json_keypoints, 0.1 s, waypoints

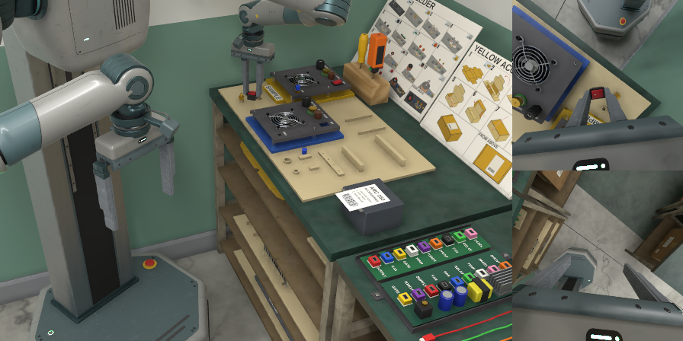R 467 -231 300, 0 0 -100, 0 -100 0, 128. L 52 584 77, 0 0 -100, -96 -29 0, 34. Base. Camera 1230 -819 1027, -52 63 -57, 77 64 1
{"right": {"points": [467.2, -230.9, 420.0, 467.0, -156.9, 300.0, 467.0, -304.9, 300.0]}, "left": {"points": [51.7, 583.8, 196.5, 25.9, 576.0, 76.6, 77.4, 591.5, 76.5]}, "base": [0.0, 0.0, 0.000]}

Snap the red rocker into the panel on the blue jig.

{"right": {"points": [467.9, -231.9, 419.5, 467.7, -157.8, 299.6, 467.7, -305.8, 299.4]}, "left": {"points": [118.0, 587.6, 208.7, 108.7, 583.0, 88.7, 126.7, 591.9, 88.7]}, "base": [0.0, 0.1, -0.001]}
